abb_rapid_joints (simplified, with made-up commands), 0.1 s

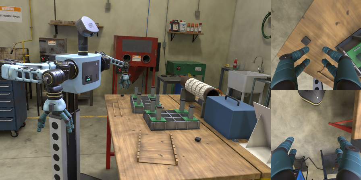R joints 79 118 -77 120 96 -91 -22, 272 -507 214, 0 0 -100, 91 41 0, 112, tips 19 -64 131, 19 64 131, -19 64 131, -19 -64 131. L joints 84 136 -104 82 -81 73 -72, 38 699 106, 1 -2 -100, 96 -28 2, 33, tips 19 25 131, 19 -24 131, -19 -24 131, -19 24 131. Torso joints 772. Base. Camera 885 -1162 619, -35 90 -25, 92 38 6
T_ROB_R: MoveAbsJ [79.4,118.2,-76.7,119.6,96.4,-90.9,-22.1], v10, fine, tool0;
T_ROB_R: g_MoveTo 111.7;
T_ROB_R: Set_thumb [18.7,-64.5,130.8];
T_ROB_R: Set_index [18.6,64.2,131.2];
T_ROB_R: Set_middle [-18.6,63.9,131.4];
T_ROB_R: Set_ring [-18.6,-63.9,131.1];
T_ROB_L: MoveAbsJ [83.5,135.5,-103.6,81.8,-81.3,73.4,-71.8], v10, fine, tool0;
T_ROB_L: g_MoveTo 32.8;
T_ROB_L: Set_thumb [18.8,24.5,131.2];
T_ROB_L: Set_index [18.6,-24.5,131.0];
T_ROB_L: Set_middle [-18.6,-24.1,130.7];
T_ROB_L: Set_ring [-18.6,24.4,131.2];
Set_torso [771.8];
Set_base [0.0,0.0,0.0];

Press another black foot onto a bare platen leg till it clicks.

T_ROB_R: MoveAbsJ [79.4,118.1,-76.6,119.6,96.4,-91.0,-22.0], v10, fine, tool0;
T_ROB_R: Set_thumb [18.7,-64.8,130.7];
T_ROB_R: Set_index [18.6,64.8,131.1];
T_ROB_R: Set_middle [-18.6,63.9,131.3];
T_ROB_R: Set_ring [-18.6,-64.1,131.1];
T_ROB_L: MoveAbsJ [88.4,131.1,-110.7,68.8,-80.5,70.2,-79.8], v600, fine, tool0;
T_ROB_L: g_MoveTo 32.9;
T_ROB_L: Set_thumb [18.8,24.6,131.2];
T_ROB_L: Set_index [18.6,-24.3,130.9];
